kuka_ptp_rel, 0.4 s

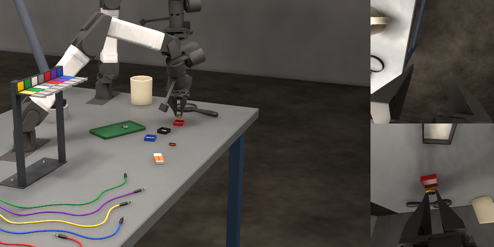R joints 40 43 66 51 66 -48, 420 60 41, -3 52 -85, -100 -5 0, 17. L joints -34 2 92 82 90 -32, 259 465 163, 5 4 -100, -4 100 3, 75. Camera 935 -1809 616, -24 92 -30, 97 26 1

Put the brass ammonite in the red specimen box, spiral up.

R: PTP_REL {A1 -0.10, A2 0.39, A3 1.83, A4 -2.13, A5 0.00, A6 0.00}
R: GRIP(12.6)
